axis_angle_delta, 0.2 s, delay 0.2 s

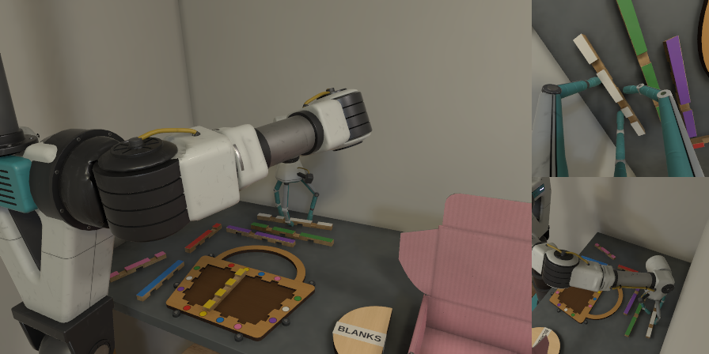R 676 -113 14, 7 1 -100, -56 83 -4, 61, tips 0 -49 200, 11 6 199, -42 24 199. Camera -295 -553 583, 82 44 -37, 46 -89 -5

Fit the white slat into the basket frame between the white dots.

position: -2.1 -0.1 -0.1; rotation: -0.05 1.00 -0.01 3.7; gripper: 6.1; thumb: 0.0 0.0 0.0; index: 0.1 0.0 0.0; middle: 0.1 0.0 0.0
